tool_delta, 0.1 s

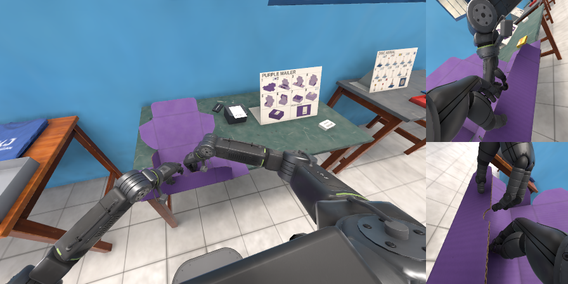R -91 579 354, 10 99 -2, -97 10 23, 0, tips 11 41 103, 18 39 104, 3 41 104, -10 43 102, -23 44 92. L -148 530 288, 9 98 18, -46 20 -87, 32, tips 10 -19 104, 17 -64 105, 3 -64 105, -10 -63 102, -23 -65 92. Base. Camera 1373, 0 74 68, 100 0 0

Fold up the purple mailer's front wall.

R500499508501500500501t503510496i499496498m500498500r500499500l500500500 L499500501501500500499t498500500i500500500r500500500l500501500 B500500500
